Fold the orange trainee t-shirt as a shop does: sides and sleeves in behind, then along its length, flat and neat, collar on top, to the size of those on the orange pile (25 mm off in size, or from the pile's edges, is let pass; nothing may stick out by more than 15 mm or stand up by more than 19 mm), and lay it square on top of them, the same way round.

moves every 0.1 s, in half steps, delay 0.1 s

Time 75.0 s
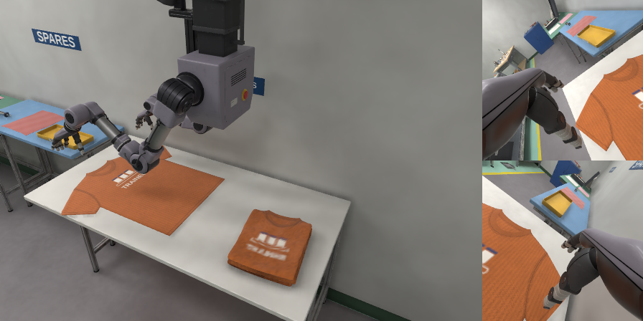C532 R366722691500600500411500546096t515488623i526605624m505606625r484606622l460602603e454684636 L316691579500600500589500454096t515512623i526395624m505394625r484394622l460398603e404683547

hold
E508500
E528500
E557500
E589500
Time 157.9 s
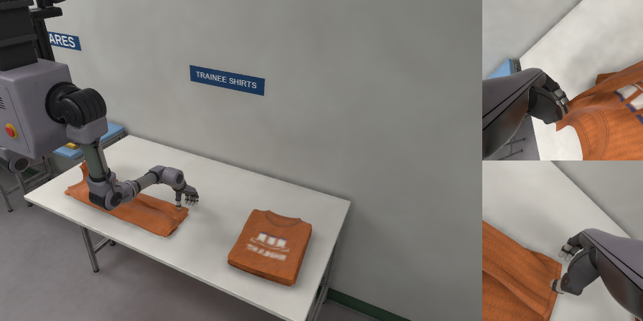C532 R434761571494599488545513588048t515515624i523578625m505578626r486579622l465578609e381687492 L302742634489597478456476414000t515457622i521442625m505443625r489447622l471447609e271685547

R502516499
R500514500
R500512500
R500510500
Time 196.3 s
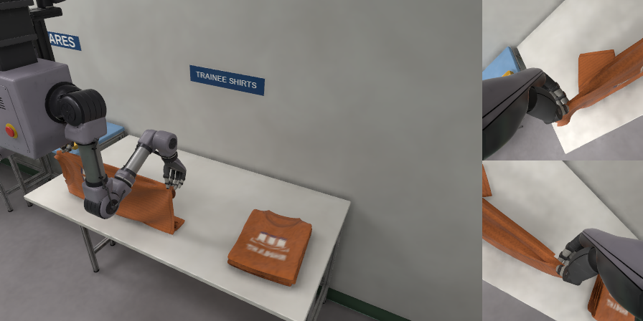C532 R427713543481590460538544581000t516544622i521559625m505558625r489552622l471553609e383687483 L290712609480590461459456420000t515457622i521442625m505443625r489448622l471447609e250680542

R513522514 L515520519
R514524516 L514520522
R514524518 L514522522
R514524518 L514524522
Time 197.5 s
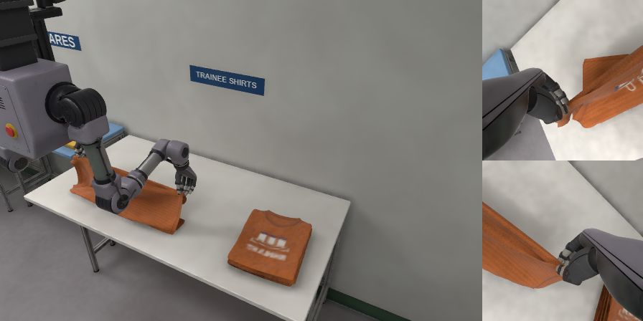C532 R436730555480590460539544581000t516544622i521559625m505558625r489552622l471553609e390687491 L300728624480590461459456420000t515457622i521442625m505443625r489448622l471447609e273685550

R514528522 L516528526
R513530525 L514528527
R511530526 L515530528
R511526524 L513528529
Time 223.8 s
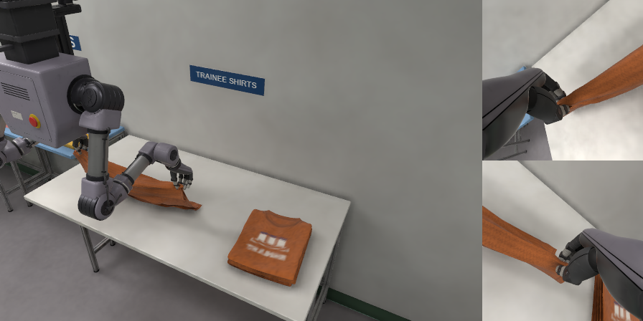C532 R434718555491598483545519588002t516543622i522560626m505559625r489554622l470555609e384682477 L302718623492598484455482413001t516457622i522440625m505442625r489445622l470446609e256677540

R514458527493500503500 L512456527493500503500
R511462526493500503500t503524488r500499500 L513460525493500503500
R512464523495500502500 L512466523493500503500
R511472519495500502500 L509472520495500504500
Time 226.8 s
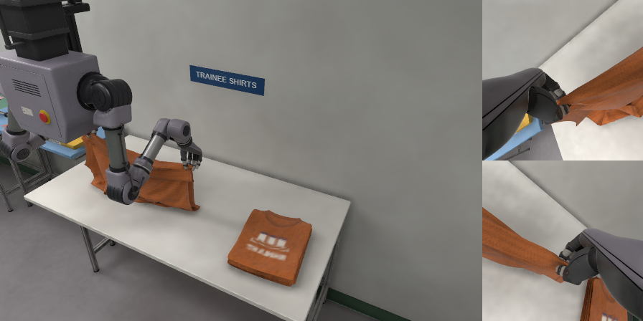C532 R445707575489597477544526586002t516543622i522560626m505559625r489554622l470554609e399686509 L312706644488597477456474414001t516457622i522441625m505442625r489445622l470446609e270681571

B541500500
B527500500
B510500500
hold
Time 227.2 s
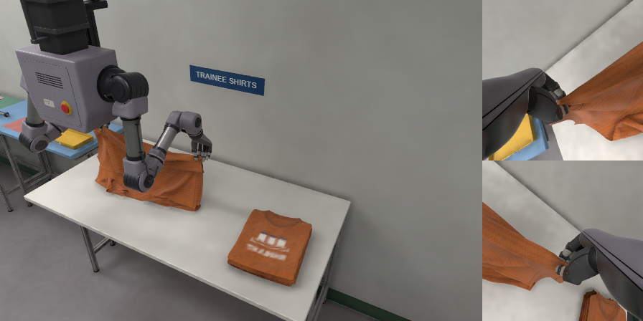C532 R452706590489597477544526586002t516543622i522560626m505559625r489554622l470554609e405686520 L319706659488597477456475414001t516457622i522441625m505442625r489445622l470446609e276681582

hold
hold
hold
hold
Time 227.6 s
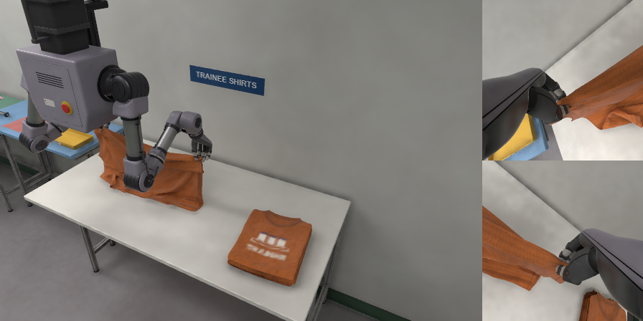C532 R452707589489597477544526586002t516543622i522560626m505559625r489554622l470554609e405686520 L319706657488597477456474414001t516457622i522441625m505442625r489445622l470446609e276681582

hold
hold
R508504512502500499500 L506506513502500499500
R513510525504500498500 L513512525
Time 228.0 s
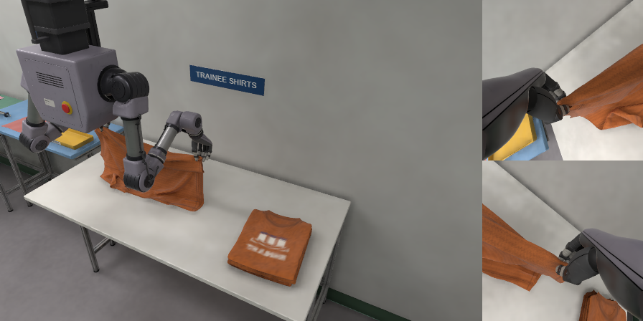C532 R452707589489597477544526586002t516543622i522560626m505559625r489554622l470554609e405686520 L319706658488597477456475414001t516457622i522441625m505442625r489445622l470446609e277681582

R519514533 L519516533502500499500
R521522537502500499500 L519522538504500498500
R521526541504500498500 L520526539
R522530545 L521530543504500498500
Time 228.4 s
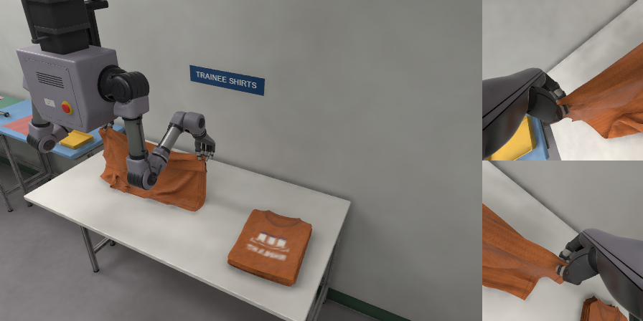C532 R456711597489597479544524587002t516543622i522560626m505559625r489554622l470554609e408687526 L323711665489597479455476414001t516457622i522441625m505442625r489445622l470446609e285684586

R523534547504500498500 L526534548504500498500
R525536546505500498500 L524536549504500498500
R526540548505500498500 L524540549505500498500
R525544550505500498500 L524544549505500498500
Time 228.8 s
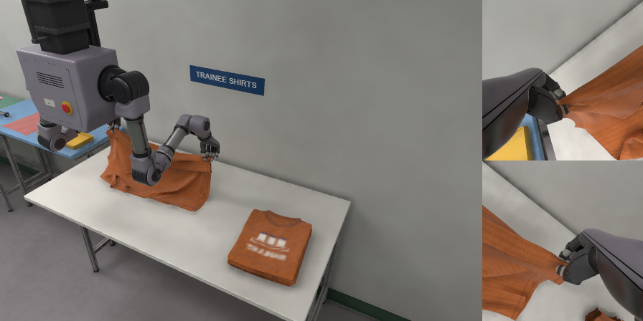C532 R461718607490598481544521587002t516543622i522560626m505559625r489554622l470554609e411687533 L328718675490598481455479413001t516457622i522441625m505442625r489445622l470446609e293685592

R524548549505500498500 L526548548505500498500
R523550547505500496500 L526550548505500498500
R523554547506500495500 L523554547507500497500
R524556549507500497500 L523556547507498497500
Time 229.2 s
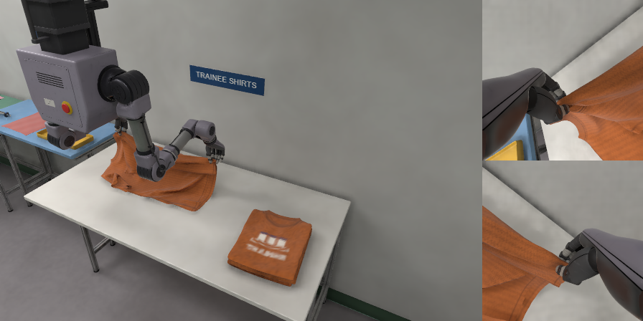C532 R466729618492598484545518588002t516543622i522560626m505559625r489554622l470554609e413686540 L334729686492598484455482413001t516457622i522441625m505442625r489445622l470446609e301685597

R524556544507500497500 L522556545507498497500
R523558542507500497500 L524556544507500497500
R521556541507500497500 L521554541509500496500
R521554541508500494500 L520554539509500496500
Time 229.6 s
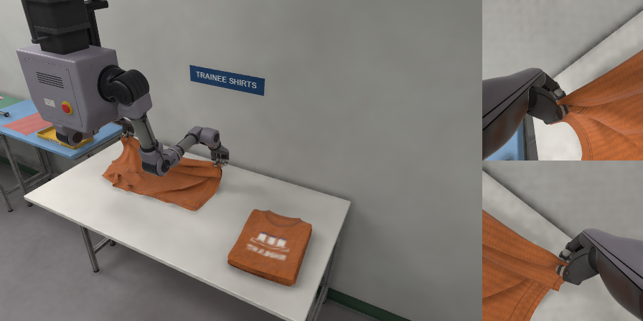C532 R472742627494599489545513588002t516543622i522560626m505559625r489554622l470554609e417684547 L339741696494599489455487412001t516457622i522440625m505442625r489445622l470446609e307684604

R520550539508502494500 L520552539507500497500
R517550538507502497500 L519550538507500497500
R517546534507500497500 L517546534507500497500r500502499
R516546530506500495500 L516544530507500497500
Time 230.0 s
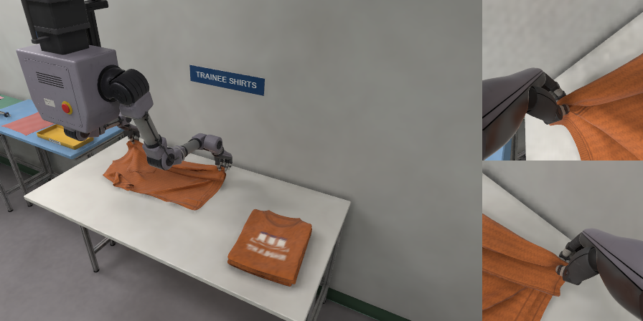C532 R476753636496600494546507589002t516543622i522560626m505559625r489554622l470554609e421682556 L343753704497600493454493411001t516457622i522440625m505442625r489445622l470446609e314681612

R514540527506500495500 L515540528507500497500
R511534526507500497500 L511536526507500497500
R512532521505500498500 L510532522507498497500
R509524516505500498500 L508524518
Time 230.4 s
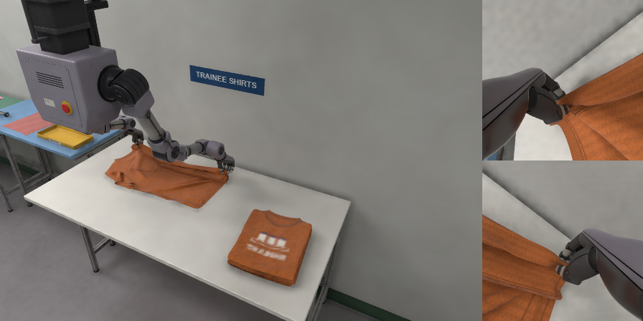C532 R479761642499600498546502589002t516543622i522560626m505559625r489554622l470554609e425677564 L346761710499600498454498411001t516457622i522440625m505442625r489446622l470446609e319676621

R506514508 L505514511502500499500
L502504504
hold
hold
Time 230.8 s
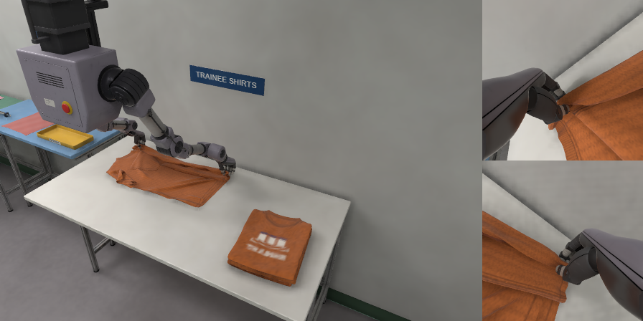C532 R480764644500600500546500589002t516543622i522560626m505559625r489554622l470554609e426676567 L347764712500600500454500411001t516457622i522440625m505442625r489446622l470446609e321674624

hold
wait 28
R500502500t502520491i499484494m500492497l500501500 L500500500502500499500t502480490i499516494m500507497r500501499l500499500
R500502500499500498500t500508497i499490497m500495498r500502500l499503500 Lt501491497i499510497m500504499r500498499l499497500
Rt499492501i500500499m500502499r499508500l499506500 Lt499508501i500500499m500497500r499493500l499494500
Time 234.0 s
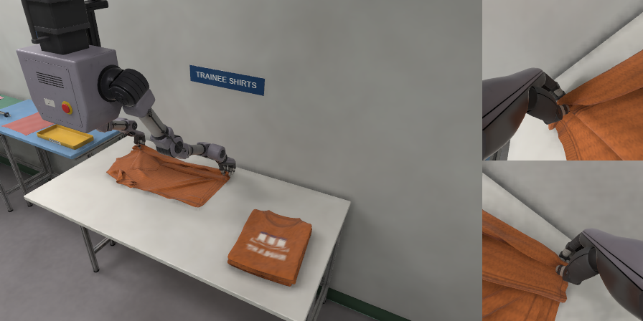C532 R480764644500600500546500589002t516543622i522560626m505560626r489555622l470555609e426676567 L347764712500600500454500411001t516457622i522440626m505442625r489445622l470445609e321675623

Rt499486502i500504500m500505500r499507499l498510500 Lt499513502i500495500m500494500r499492500l498490500
Rt499485502i501505500m500506500r499508499 Lt499515502i501494500m500493500r499491500
Rm500504500 Lt499511501m500496500r500495500
Rt500497501m500501500r500503500 Lt500504500i500499500m500499500r500498500
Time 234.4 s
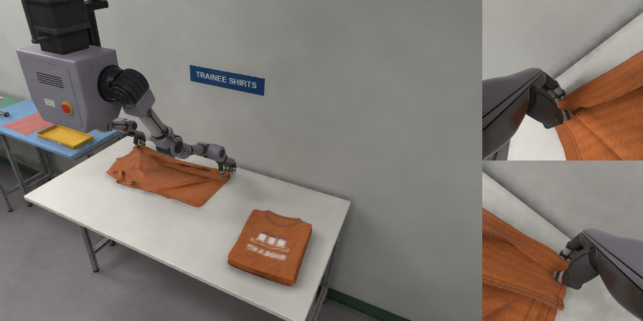C532 R480764644500600500546500589022t515528624i522564626m505565625r488564621l468565609e426676567 L347764712500600500454500411022t515472624i522435625m505435625r488435622l468435609e321675623

Rr500502501l500502500 Li500499500l500498500
Rt500499500i500503500m500502500r500503501l499503500 Lt500501500i500498500m500498500r500497500l499496500
Rr500503500 Ll499497500
Ri500502500
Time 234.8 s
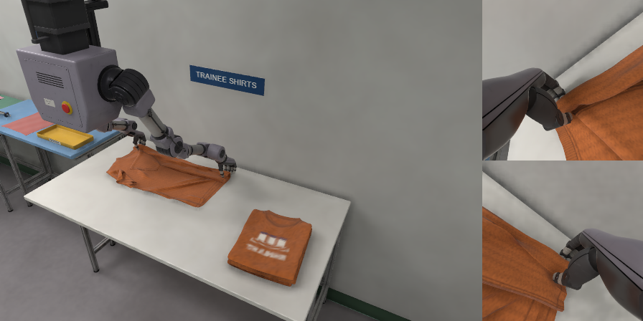C532 R480764644500600500546500589025t515527625i522567626m505566625r487567622l468567609e426676567 L347764712500600500454500411025t515473624i522433625m505434625r487433622l468432609e321675623

Rl500501500 Li500499500m500499500
hold
Rt500499500i500501500m500501500r500501500l500501500 L499498498t500501500i500499500m500498500r500499500l500499500
R500492500t500497500i500503500m500503500r500503500l499503500 L499492498t500503500i500497500m500497500r500497500l499497500
R500484500t500499500i500501500m500501500r500501500l500501500 L500484500t500501500i500499500m500498500r500499500l500498500
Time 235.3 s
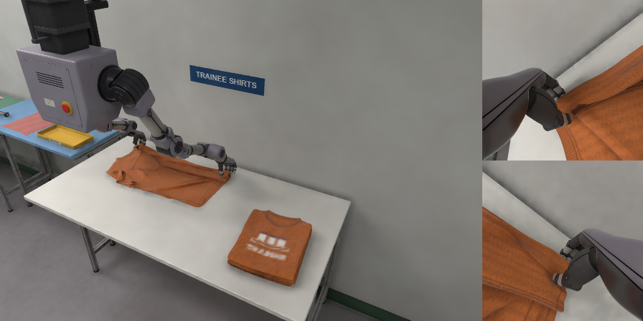C532 R480763644500600500546500589028t515526624i522569626m505568625r487569621l467569609e426676566 L347763712500600500454500411028t515475624i522432625m505431625r487431622l467431609e320675622

R500478500t500496500i500503500m500504500r500504500l499504500 L500478500t500504500i500496500m500496500r500496500l499496500
R500474500t500496500i500503500 L499474498t500505500i500495500m500495500r500495500l499495500
R498470496m500503500 L499470494
R497466493 L502464490
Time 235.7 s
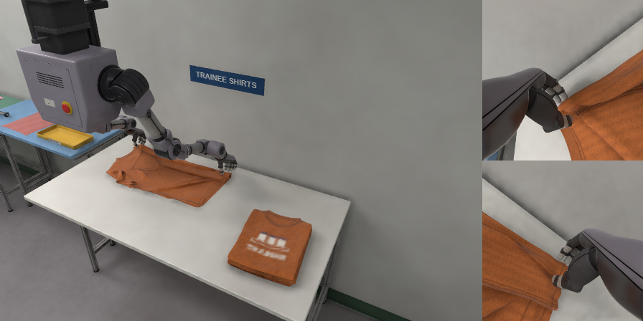C532 R480758643500600500546500589035t515522624i523572626m505572625r487572621l467573609e424679562 L347757711500600500454501411038t515479624i523427626m505426625r487426622l466425609e318678618

R493462490 L502464484
R492462486 L503462477
R487462482 L503462468
R486464478 L506466460
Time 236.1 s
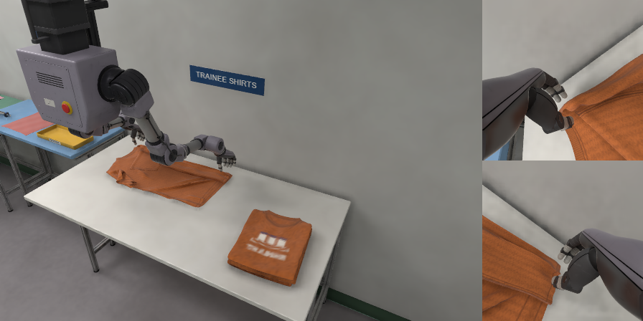C532 R478749640501600500546500589036t515521624i523572626m505572625r487573621l466573609e420682556 L347749707500600501454501411040t514480624i523426626m505426625r487425622l466425609e314682610

R483468471 L507468451
R481470467 L506470445
R477474464 L505476438
R477480462 L506480436
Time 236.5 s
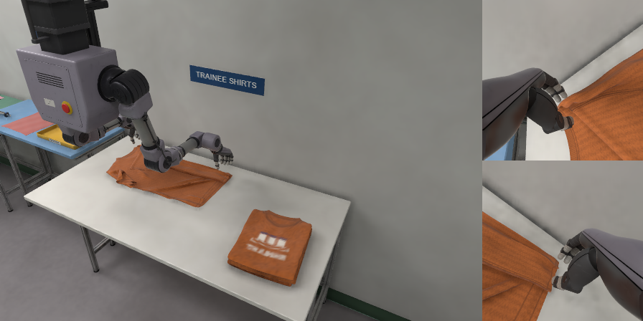C532 R474743634501600500546500589036t515521624i523572626m505572625r487573621l466573609e416685547 L349743695500600501454501411040t514480624i523426626m505426625r487425622l466425609e312685597

R477484462 L508484435
R477488464 L509488437
R479490468 L508492444
R483494471 L506494454
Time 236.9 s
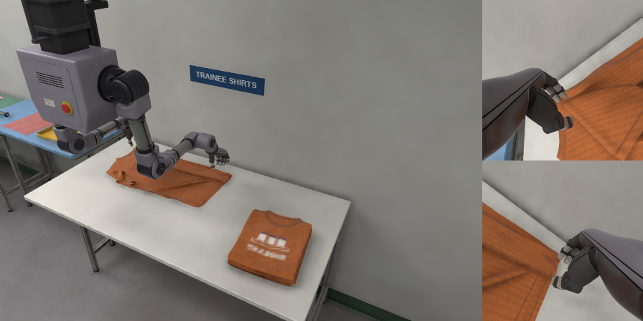C532 R469740626501600500546500589036t515521624i523572626m505572625r487573621l466573609e411686539 L350740681500600501454501411040t514480624i523426626m505426625r487425622l466425609e313687583

R490498483 L501498473
hold
hold
hold
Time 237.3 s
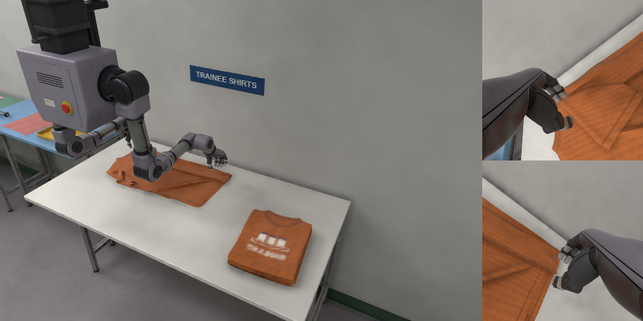C532 R467739623501600500546500589036t515521624i523572626m505572625r487573621l466573609e409687537 L350739678500600500454501411040t514480624i523426626m505426625r487425622l466425609e314687580

R500500500 L500500500 B499500500
B492500500
B478499500
B464499500
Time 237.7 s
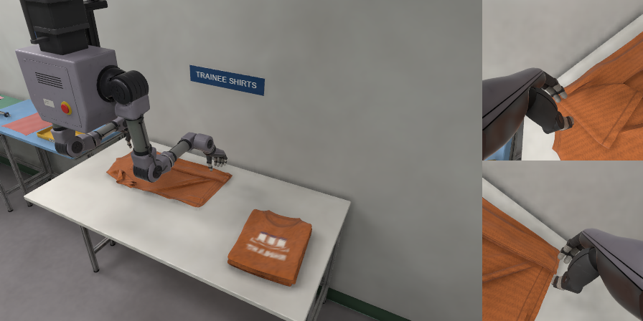C532 R466739621501600500546500589036t515521624i523572626m505572625r487573621l466573609e408687533 L349739675500600501454501411040t514480624i523426626m505426625r487425622l466425609e312687577

B451499500
B443499500
B441498500
B444498500
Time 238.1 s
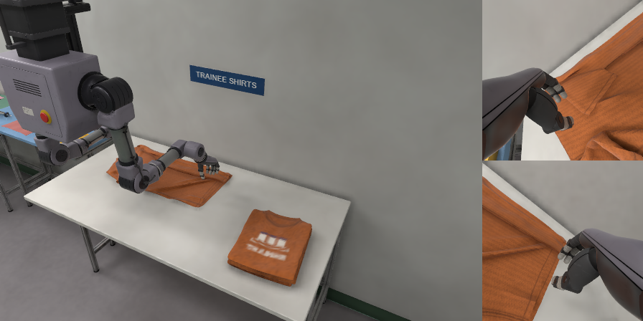C532 R456739599500600500546500589036t515521624i523572626m505572625r487573621l466573609e398687513 L339739653500600500454500411040t514480624i523426626m505426625r487425622l466425609e302687556

B449498500
B460499500
B473499500
B486500500
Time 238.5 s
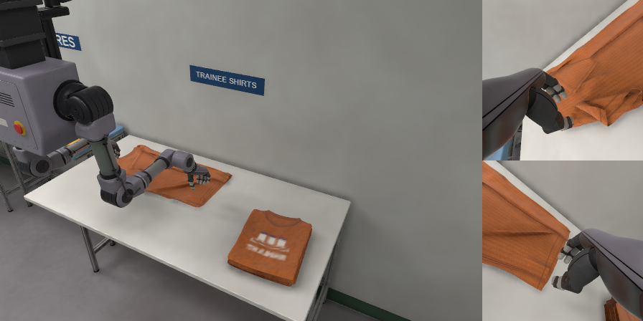C532 R448739582500600500546500589036t515521624i523572626m505572625r487573621l466573609e390687496 L331739636500600500454500411040t514480624i523426626m505426625r487425622l466425609e294687539

hold
hold
hold
hold
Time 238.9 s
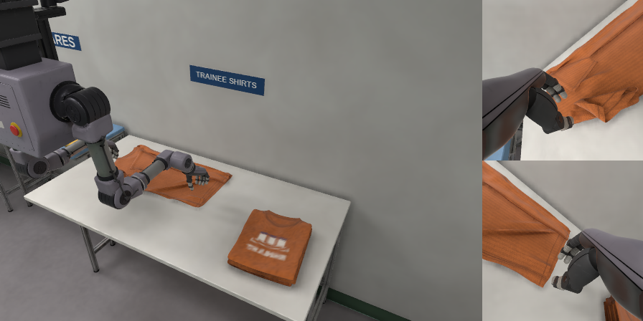C532 R448739582500600500546500589036t515521624i523572626m505572625r487573621l466573609e390687495 L331739636500600500454500411040t514480624i523426626m505426625r487425622l466425609e294687539

hold
hold
R500504500 L504502498500506500500
R500508500m500501500l500501500 L505504496500514500500t501503500i500497500m500497500r500497500l499497500
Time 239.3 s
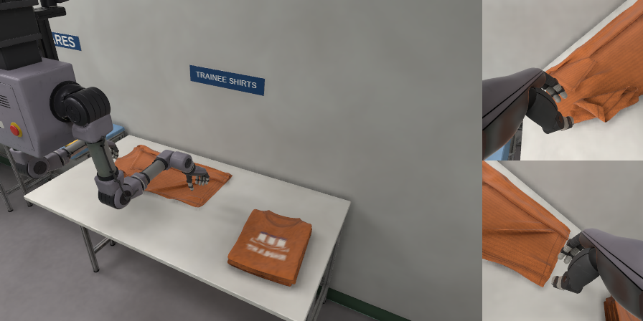C532 R448740582500600500546500589036t515521624i523572626m505572625r487573621l466573609e390687495 L331739636500600500453500412040t514480624i523426626m505426625r487425622l466425609e294687539

R501512502 L506506495500518500500
R499512503 L508508494500520500500t500503500
R501516502 L509510491500522500500
R501518502502500499500 L509510491500524500500
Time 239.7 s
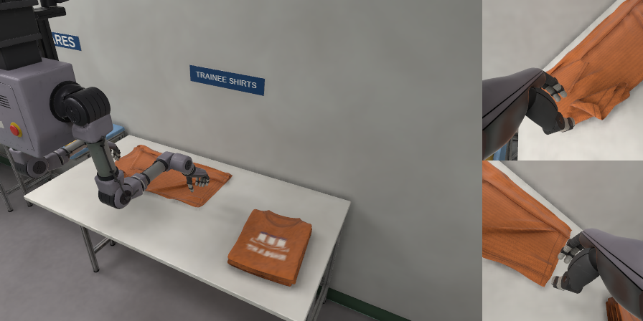C532 R448742582500600500546500589037t515521624i523572626m505573625r487573621l466574609e390687496 L333741635500600501440500420045t515483624i523423626m505423625r486422622l465422609e293687540

R501518502 L509510491500528500500
R499518503 L510512493499530498500
R499520503 L509514491499530498500
R499520503 L509512491500530500500
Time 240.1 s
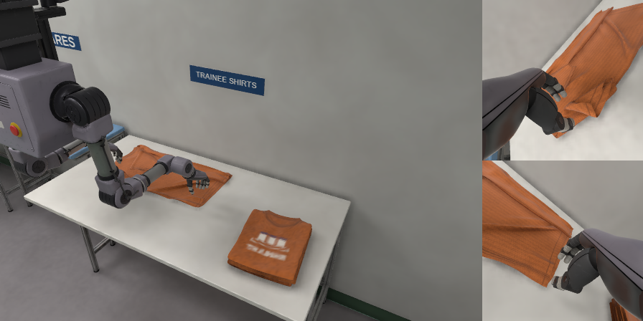C532 R448747583501600500546499589037t515521624i523572626m505573625r487573621l466574609e390686496 L335744633500600500424501435046t515484624i523423626m505423625r486422622l465422609e290687542

R501522502502500499500 L509514491500532500500
R502522504 L510514493500534500500
R501522502 L508516492498532501500
R501522502 L509516491498532501500
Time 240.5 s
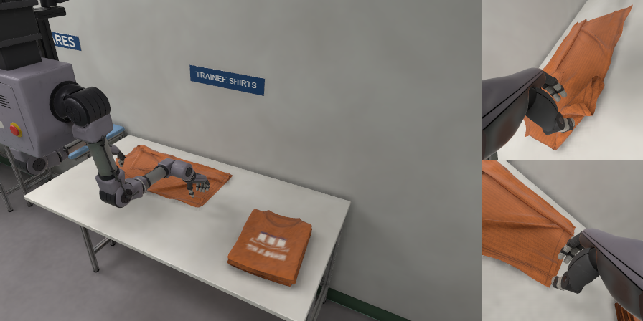C532 R448751583501600501546499589037t515521624i523572626m505573625r487573621l466574609e390686497 L337747631500600500411500455046t515484624i523423626m505423625r486422622l465422609e289687547

R500522500 L508516494499532498500
R500522500 L506516495499532498500
R500520500502500499500 L506516495500530500500
R501520502 L506516495500530500500
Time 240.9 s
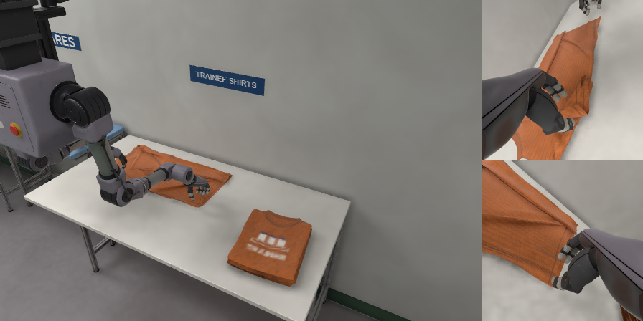C532 R448756584501600502546498589037t515521624i523572626m505573625r487573621l466574609e391686499 L338751630500600500403500477046t515484624i523423626m505423625r486422622l465422609e289686552

R501520502 L505516496500528500500
R499518503 L503514497498526501500
R498516501 L505514496500524500500
R500514500502500499500 L505512496500520500500
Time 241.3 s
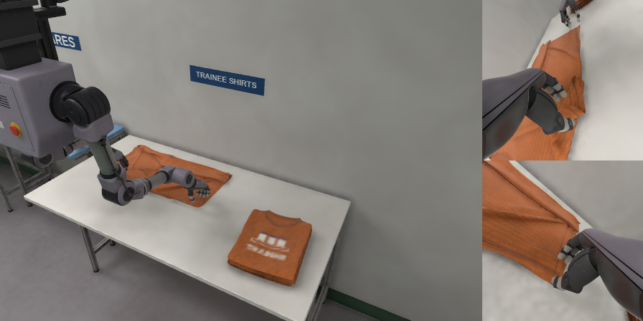C532 R448760584501600502546498589037t515521624i523572626m505573625r487573621l466574609e392686500 L339754629500600500400500498046t515484624i523423626m505423625r486422622l465422609e291685557

R500512500 L501512497500518500500
R500510500 L502510499500516500500
R500506500
hold
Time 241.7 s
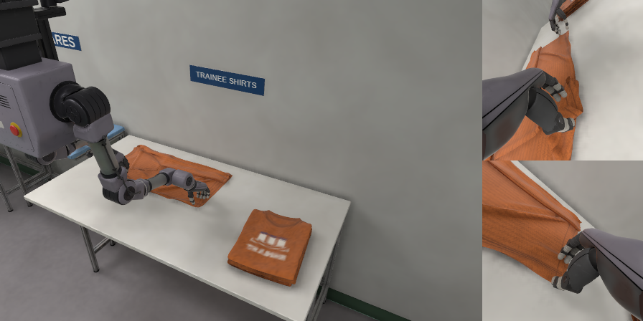C532 R448762584502600503546497589037t515521624i523572626m505573625r487573621l466574609e392686501 L340756628500600501400500508046t515484624i523423626m505423625r486422622l465422609e292684561

hold
L499500498
hold
L500504500
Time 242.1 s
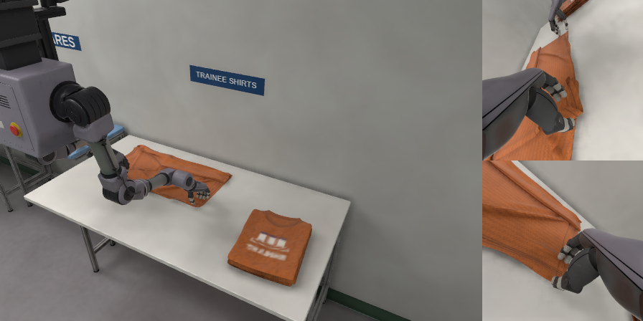C532 R448762584502600503546497589037t515521624i523572626m505573625r487573621l466574609e392686500 L340756628500600500400500508046t515484624i523423626m505423625r486422622l465422609e292684560

L500510500
L501512502498500501500
L500512500
L501510502
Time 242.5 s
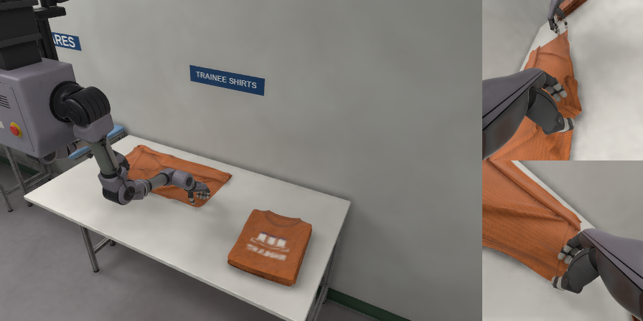C532 R448762584502600503546497589037t515521624i523572626m505573625r487573621l466574609e392686500 L340758628500600500400500508046t515484624i523423626m505423625r486422622l465422609e293684562

L500512500
L500512500
L500510500
L500510500
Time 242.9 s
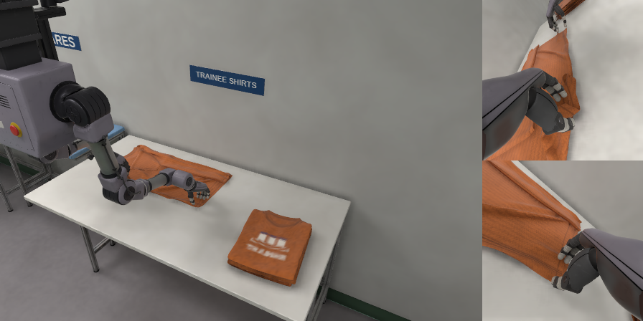C532 R448762584502600503546497589037t515521624i523572626m505573625r487573621l466574609e392686500 L340761628500600500400500508046t515484624i523423626m505423625r486422622l465422609e294684562

L500512500
L500512500
L502512499
L502512499
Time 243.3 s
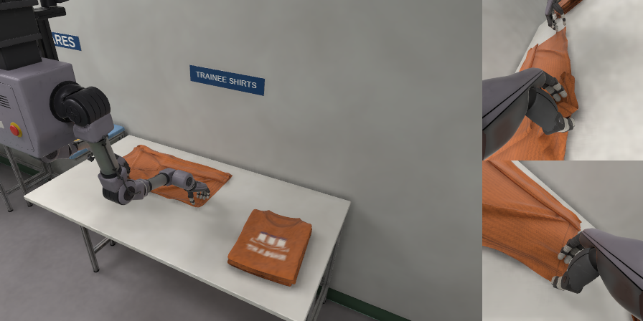C532 R448762584502600503546497589037t515521624i523572626m505573625r487573621l466574609e392686500 L340763628500600500400500508046t515484624i523423626m505423625r486422622l465422609e294683563

L500512500
L498510501
L498508501
L500506500
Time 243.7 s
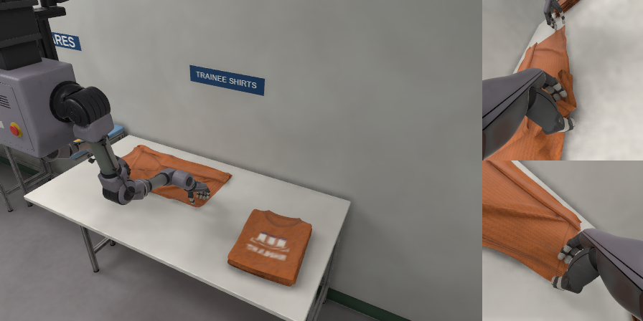C532 R448762584502600503546497589037t515521624i523572626m505573625r487573621l466574609e392686500 L340765628500600500400500508046t515484624i523423626m505423625r486422622l465422609e295683564

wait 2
Lt500498500i500501500m500501500r500501500l500502500
Lt500497500r500504500l501504500
Lt501491499i500504499m500502499r501506500l501506500
Lt500498500i500503500m500502500r500502500l500502500
